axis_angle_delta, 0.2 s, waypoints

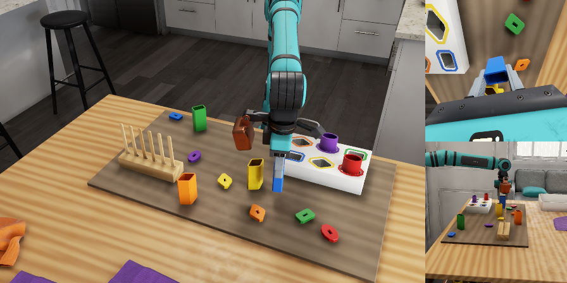R 575 310 989, 0 0 -100, 90 44 0, 41. Camera 1287 686 1652, -62 -52 -59, -62 78 -4

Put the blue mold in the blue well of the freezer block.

position: -3.6 -0.8 3.4; rotation: 0.00 0.00 1.00 21.5; gripper: 3.2
